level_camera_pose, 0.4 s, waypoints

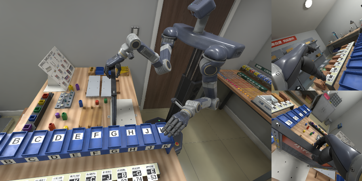R -95 436 691, 1 100 1, -98 2 -18, 27, tips 16 26 124, 23 68 125, 6 68 125, -9 41 58, -20 37 57. L 204 539 385, -57 63 -53, 40 77 49, 96, tips 15 12 123, 21 -106 124, 4 -106 125, -13 -107 122, -28 -104 102. Base. Camera 1610, 6 61 79, 100 -10 0
R476609423501600501402502482027t500500500i500500500m500500500r500500500l500500500 L551635346443563447540577549096t500500500i500500500m500500500r500500500l500500500 B500500500

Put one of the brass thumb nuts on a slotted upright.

R476609423501600501402502482038t500494500i500505500m500505500r500500503l501500500 L551635346443563448541577548096
